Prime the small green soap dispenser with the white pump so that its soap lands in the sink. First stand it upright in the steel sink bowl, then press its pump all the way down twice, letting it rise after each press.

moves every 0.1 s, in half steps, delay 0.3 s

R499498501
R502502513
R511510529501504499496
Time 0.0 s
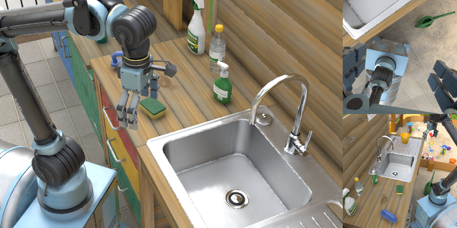C541 R477701480500600499463499407120

R524518553501506499500
R536524575501508496496
R542530589501510496500
R545534595504512496497
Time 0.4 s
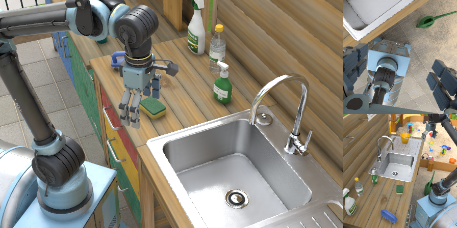C541 R479703484500600500461500408116

R548534598504512496500
R548534598504510496496
R548534598504510496500
R548534598504510496497
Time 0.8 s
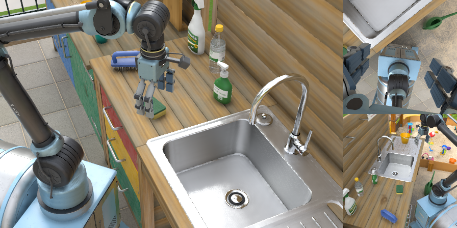C541 R488710503503600500454501411109

R547534599504510496500
R547534599507510496497
R547534599507512496500
R548534598504512496497
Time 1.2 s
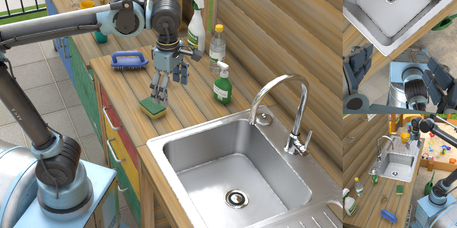C541 R499718523505600501447503415102

R548534598504510496500
R548534598506510497497
R548534598506510497500
R548534598506510497497
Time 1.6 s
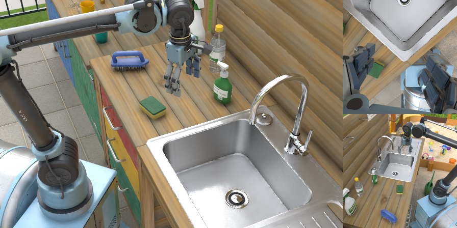C541 R509725544508600502440507420096

R548534598504510496500
R549536599504510496500
R549536599506510497497
R548534598506510497494
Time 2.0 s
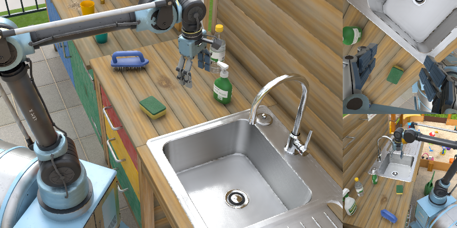C541 R520733565510599504435510425090

R548534598506510497500
R548536598504510496500
R548534595503508497500
R546532591504508498497
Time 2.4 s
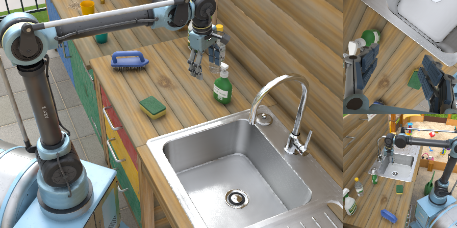C541 R530741585513599506430513430084

R539526575504508498500
R528520554503506497500
R515510531
R505504513
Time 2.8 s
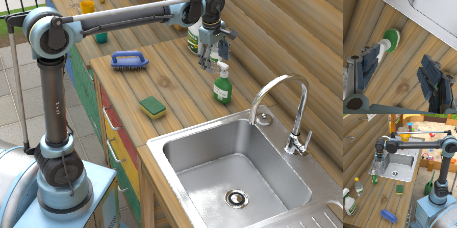C541 R540748605515599507425516435081

hold
R499498501
hold
hold
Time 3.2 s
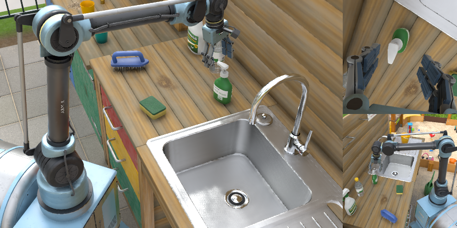C541 R543750610516598507424517437081

hold
R496496502
hold
hold
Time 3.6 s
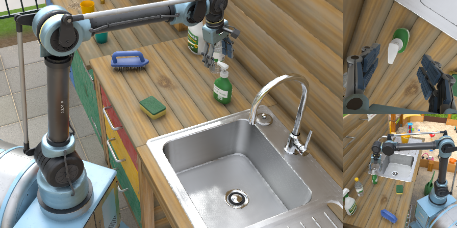C541 R543750610516598507424517437081

R500500500
R506516503499500504500
R513534504496500510500
R520556505492498514500
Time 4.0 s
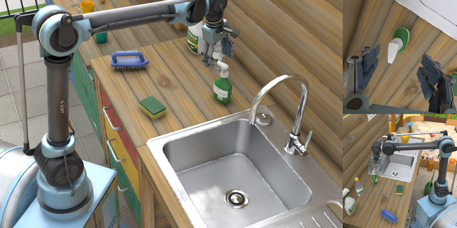C541 R543750610516598508424517437081

R524570504491498516500
R521572504492500514500
R514566502495500511500
R509560503496500507500
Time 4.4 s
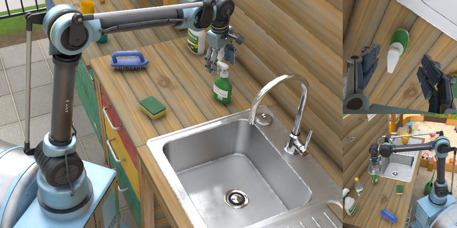C541 R547759611508600504424509436081

R506554503499500504500
R501544501
R500536500
R499520501
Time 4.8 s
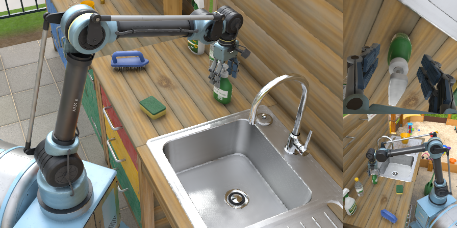C541 R550774611501600500423501436081

hold
hold
R497498500499500501463
hold
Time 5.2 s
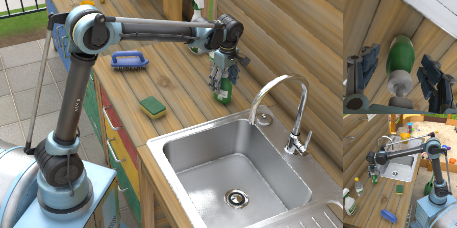C541 R550781611500600501424501436081

R499498501
hold
hold
hold
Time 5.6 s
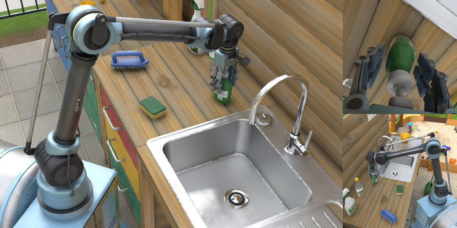C541 R550781611499600500424500436055

R496492502500500500495
R494480500
R493464499
R491452497
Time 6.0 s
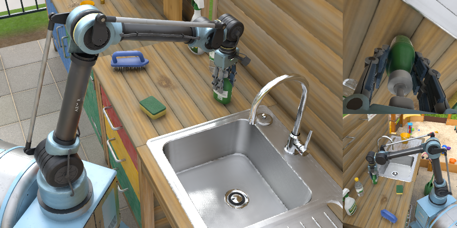C541 R550781611500600500424500436048

R491452497
R493460499
R494474500
hold
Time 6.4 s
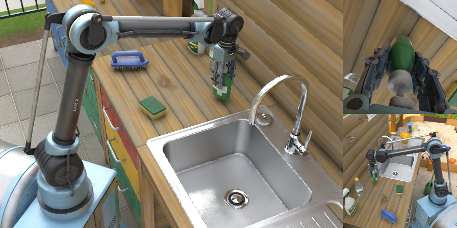C541 R549773611499600500424500436048

hold
hold
R494496483
R488496461
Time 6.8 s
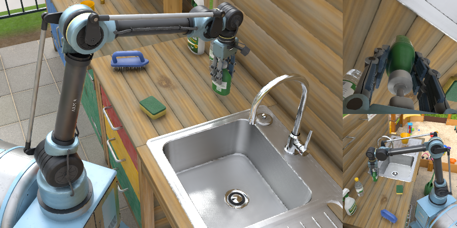C541 R548769611499600500424500436048

R480496437
R477496420
R473496406499500499500
R470496400
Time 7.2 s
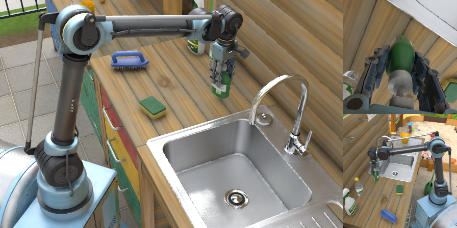C541 R547769605499600500424500436048

R469496399
R470496398
R470496398
R472496399
